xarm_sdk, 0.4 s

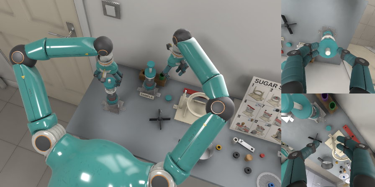R 549 -143 1085, 0 1 -100, 75 -66 -1, 45, tips 0 -32 146, 12 30 147, -12 30 146. L 414 120 1081, 0 1 -100, -17 99 1, 46, tips 0 32 145, 12 -31 146, -12 -31 146. Base. Camera -115 -205 1977, 49 16 -86, 33 -94 1
right.set_servo_cartesian([549.4, -143.4, 1084.9, -179.5, -0.5, 48.6])
right.set_gripper_position(302)
right.move_thumb(0.0, -31.7, 145.8)
right.move_index(11.5, 30.3, 146.7)
right.move_middle(-11.5, 30.1, 146.4)
left.set_servo_cartesian([413.6, 120.2, 1081.3, 179.7, 0.2, -170.5])
left.set_gripper_position(308)
left.move_thumb(0.0, 31.7, 145.0)
left.move_index(11.5, -31.0, 146.2)
left.move_middle(-11.5, -31.3, 146.5)
base.move(0.0, 0.0, 0.0)

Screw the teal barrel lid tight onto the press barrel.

right.set_servo_cartesian([549.5, -143.2, 1084.8, -179.5, -0.5, 48.6])
right.move_thumb(0.0, -31.8, 145.7)
right.move_index(11.5, 30.1, 146.7)
right.move_middle(-11.5, 30.2, 146.3)
left.set_servo_cartesian([412.6, 120.1, 1063.2, 179.8, 0.2, -170.5])
left.set_gripper_position(208)
left.move_thumb(0.0, 10.9, 138.7)
left.move_index(11.5, -13.7, 142.2)
left.move_middle(-11.5, -13.5, 142.3)
base.move(-0.1, -0.2, 0.0)
